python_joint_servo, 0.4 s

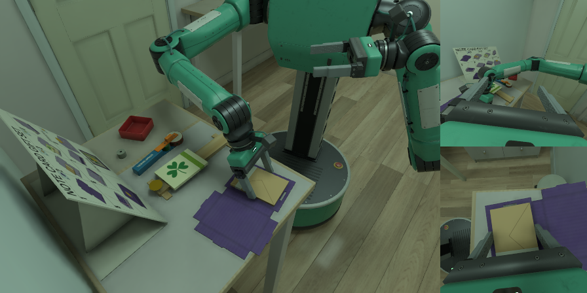R joints 81 20 -86 84 -89 67 -24, 636 43 21, 2 42 -91, 100 -7 -1, 92. L joints 35 28 -7 137 -97 70 -6, 461 92 297, 33 -94 -13, -94 -33 -3, 110. Torso joints 518. Base. Camera 1088 213 598, -61 -39 -68, -50 86 -5
right.servo_j([1.410, 0.348, -1.508, 1.471, -1.547, 1.168, -0.421])
right.gripper.move(0.092)
left.servo_j([0.615, 0.481, -0.120, 2.384, -1.686, 1.224, -0.096])
left.gripper.move(0.110)
torso.move(0.518)
base.move(0.000, 0.000, 0.000)

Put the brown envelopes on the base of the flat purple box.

right.servo_j([1.407, 0.348, -1.508, 1.468, -1.549, 1.164, -0.428])
right.gripper.move(0.087)
